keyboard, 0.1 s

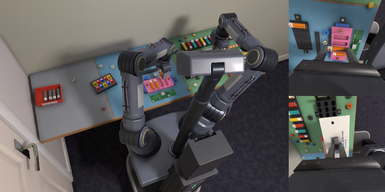R 431 1005 903, 0 100 0, 35 0 -94, 13. L 141 1106 823, 0 100 0, 35 0 -94, 62. Base. Camera 1202, 3 86 51, 100 -4 0

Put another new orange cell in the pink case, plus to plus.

R> x12 L> f15 s2 x12
